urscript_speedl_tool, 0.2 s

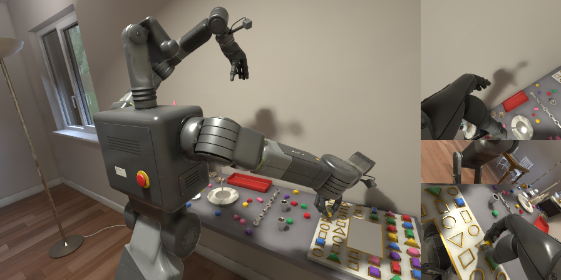R 414 554 718, 0 100 0, -100 0 10, 9, tips 15 33 124, 24 54 125, 6 59 125, -10 43 56, -22 42 51. L 116 17 901, 0 100 0, -58 0 -81, 96, tips 15 12 123, 21 -106 124, 4 -106 125, -13 -107 122, -28 -104 102. Base. Camera 608, -3 29 96, 100 9 0

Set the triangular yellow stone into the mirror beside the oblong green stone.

speedl(in_tool([0.003, 0.000, 0.016, 0.00, 0.00, 0.09]), a=5) # right
rq_move(255) # right
set_thumb([0.000, 0.000, 0.000]) # right
set_index([0.000, 0.000, 0.000]) # right
set_middle([0.000, 0.000, 0.000]) # right
set_ring([0.000, 0.000, 0.000]) # right
set_little([0.000, 0.000, 0.000]) # right
speedl(in_tool([0.000, 0.000, 0.000, 0.00, 0.00, 0.00]), a=5) # left
rq_move(0) # left
set_thumb([0.000, 0.000, 0.000]) # left
set_index([0.000, 0.000, 0.000]) # left
set_middle([0.000, 0.000, 0.000]) # left
set_ring([0.000, 0.000, 0.000]) # left
set_little([0.000, 0.000, 0.000]) # left
set_base([0.000, 0.000, 0.00])
